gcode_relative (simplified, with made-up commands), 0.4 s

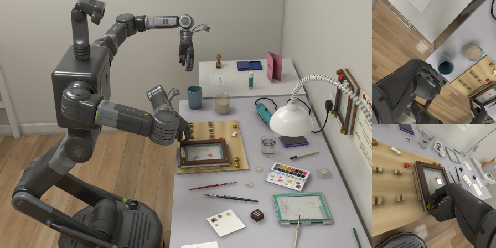R 395 -23 53, 0 0 -100, 80 -60 0, 9, tips 14 34 124, 26 59 125, 6 57 124, -10 43 56, -22 41 51. L 421 401 202, -9 -88 -47, -5 -46 88, 23, tips 15 -27 124, 24 -66 125, 6 -66 125, -10 -40 66, -21 -39 59. Base. Camera 513 -1607 1117, -5 85 -53, 100 3 -5

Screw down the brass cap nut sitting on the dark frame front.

T1 G91 G1 X0.8 Y0.2 Z0.4 A0.0 B-0.2 C-12.7 S0.0
T2 G91 G1 X0.0 Y0.6 Z-0.3 A0.0 B0.0 C0.0 S23.5
